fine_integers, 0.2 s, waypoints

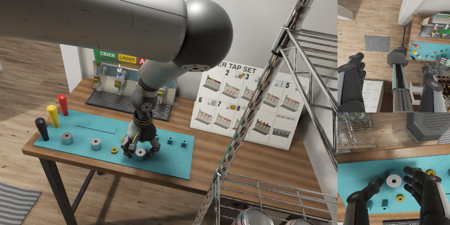R 376 -444 38, -1 0 -100, 0 100 0, 46, tips 0 -33 145, 23 31 147, 0 31 147, -23 31 146. L 536 144 543, 0 0 -100, 0 -100 0, 126, tips 0 76 145, 23 -74 147, 0 -74 147, -23 -74 147. Base. Camera -111 -552 671, 75 5 -66, 17 -98 12
37636,-44400,3807,-67,-31278,-16,4559,0,-3260,14506,2303,3064,14662,0,3068,14678,-2303,3103,14642,53637,14396,54308,-31399,-6,36,12610,0,7573,14487,2303,-7403,14656,0,-7403,14656,-2303,-7403,14656,0,0,0

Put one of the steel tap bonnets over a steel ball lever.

37667,-44420,3085,-55,-31296,-19,4551,0,-3282,14514,2303,3093,14664,0,3097,14680,-2303,3095,14708,53664,14400,54296,-31405,-7,50,12610,0,7573,14487,2303,-7403,14656,0,-7403,14656,-2303,-7403,14656,8,3,1
